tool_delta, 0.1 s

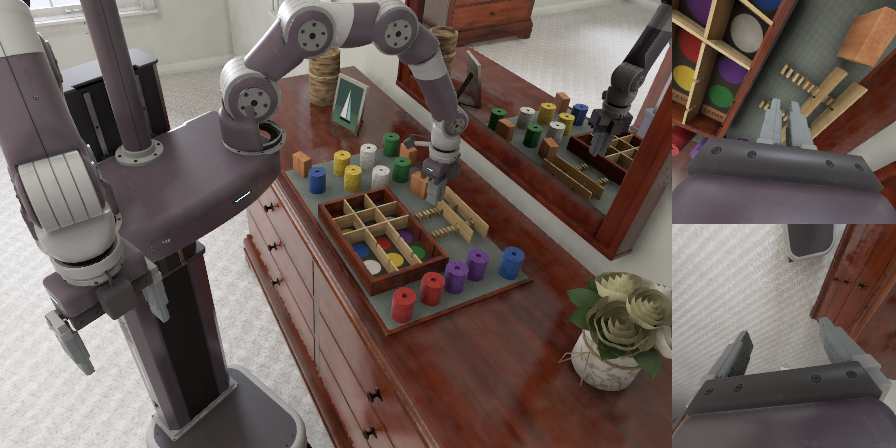R -256 516 381, 0 100 0, 65 0 76, 94. L 265 776 1006, -1 100 0, 67 1 74, 13. Base. Camera 877, 1 65 76, 100 -2 0

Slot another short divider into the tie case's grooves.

R500499500 L480539507499500538500 B500500500
